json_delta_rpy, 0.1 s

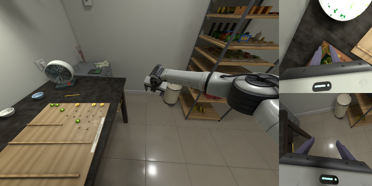R 688 -20 86, 52 0 -85, -22 -97 -14, 96. L 25 819 60, 0 0 -100, 74 -67 0, 32. Base. Camera 154 11 526, 75 10 -65, 14 -99 0

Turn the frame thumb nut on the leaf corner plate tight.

{"left": {"grip": 0.02}}
